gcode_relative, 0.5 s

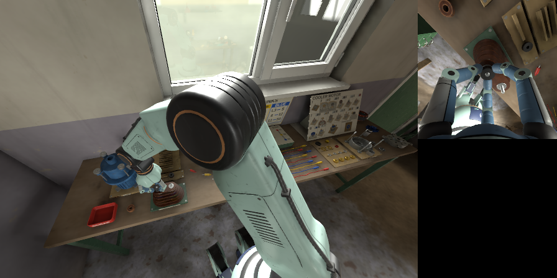R 397 262 845, 1 0 -100, 22 -98 0, 23, tips 0 -19 146, 17 9 146, -17 10 146. Base. Head -26 46. Camera 51 175 1428, 63 -30 -72, -44 -90 0

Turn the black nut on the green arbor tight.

G91 G1 X-0.2 Y0.0 Z0.1 A0.0 B0.1 C-23.4 S7.0
M100 (thumb) 0.0 1.8 -0.3
M100 (index) -3.0 1.8 -1.2
M100 (middle) 0.1 -3.3 -0.2
